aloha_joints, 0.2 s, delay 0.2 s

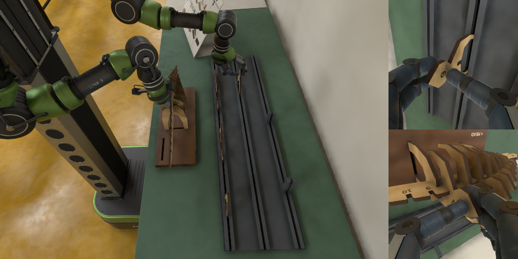R joints -28 -23 124 -12 -96 -64, 324 -57 197, 14 52 -84, -10 85 51, 0, tips 0 8 135, 12 21 151, -12 22 150. L joints -8 12 73 1 -94 9, 580 158 98, 51 1 -86, -86 -1 -51, 11, tips 0 0 141, 12 -28 147, -12 -28 147. Torso joints 817. Base. Camera 451 -653 810, -6 59 -80, 100 0 -7
[-0.142, 0.203, 1.280, 0.024, -1.646, 0.157, 0.09, 0.000, 0.000, 0.141, 0.012, -0.028, 0.147, -0.012, -0.028, 0.147, -0.486, -0.405, 2.165, -0.213, -1.671, -1.115, 0.00, 0.000, 0.008, 0.135, 0.012, 0.021, 0.151, -0.012, 0.022, 0.150, 0.817, 0.000, 0.000, 0.000]

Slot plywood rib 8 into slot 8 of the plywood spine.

[-0.141, 0.205, 1.275, 0.024, -1.644, 0.156, 0.09, 0.000, 0.001, 0.141, 0.012, -0.028, 0.147, -0.012, -0.028, 0.147, -0.488, -0.406, 2.163, -0.214, -1.669, -1.113, 0.11, 0.000, -0.008, 0.144, 0.012, 0.031, 0.151, -0.012, 0.031, 0.150, 0.817, 0.000, 0.000, 0.000]
